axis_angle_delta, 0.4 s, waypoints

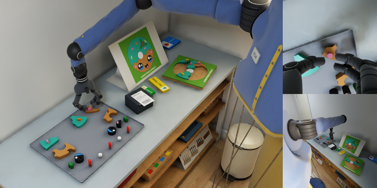R 806 -492 45, -11 5 -99, -95 -30 9, 24, tips 0 -24 159, 15 23 160, -15 21 160. Camera 851 950 1276, -18 -76 -63, -98 22 1

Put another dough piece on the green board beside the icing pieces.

position: -0.2 0.2 0.1; rotation: -0.33 -0.91 0.27 6.6; gripper: 2.1; thumb: 0.0 0.2 -0.2; index: 0.0 -0.3 -0.1; middle: 0.0 -0.3 -0.1
